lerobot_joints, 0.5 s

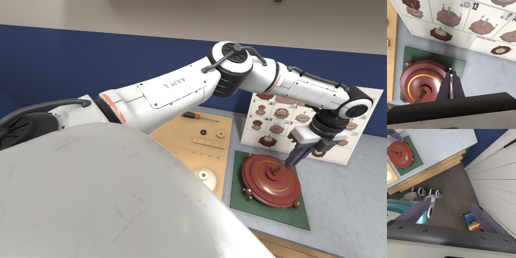R joints 18 132 14 105 -40 107 -159, 272 -379 430, 0 0 -100, 0 -100 0, 128. L joints 95 3 -112 53 108 -76 103, 574 38 74, 0 0 -100, 83 -56 0, 8. Torso joints 357. Base. Head 49 46. Camera 123 61 528, 45 53 -72, 76 -65 0
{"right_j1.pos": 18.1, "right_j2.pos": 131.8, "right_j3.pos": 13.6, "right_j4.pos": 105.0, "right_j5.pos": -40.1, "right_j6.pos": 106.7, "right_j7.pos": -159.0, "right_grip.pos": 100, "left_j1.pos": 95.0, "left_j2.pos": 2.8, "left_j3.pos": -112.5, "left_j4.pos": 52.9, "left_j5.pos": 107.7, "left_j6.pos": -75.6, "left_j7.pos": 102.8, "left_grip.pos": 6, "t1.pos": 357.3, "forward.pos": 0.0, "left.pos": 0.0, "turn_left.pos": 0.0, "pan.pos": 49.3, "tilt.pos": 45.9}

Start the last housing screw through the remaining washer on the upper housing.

{"right_j1.pos": 18.0, "right_j2.pos": 131.8, "right_j3.pos": 13.7, "right_j4.pos": 104.9, "right_j5.pos": -40.0, "right_j6.pos": 106.7, "right_j7.pos": -159.0, "right_grip.pos": 100, "left_j1.pos": 92.9, "left_j2.pos": 3.5, "left_j3.pos": -108.8, "left_j4.pos": 53.0, "left_j5.pos": 103.6, "left_j6.pos": -76.8, "left_j7.pos": 56.5, "left_grip.pos": 0, "t1.pos": 357.0, "forward.pos": -0.1, "left.pos": 0.0, "turn_left.pos": 0.0, "pan.pos": 49.1, "tilt.pos": 45.9}
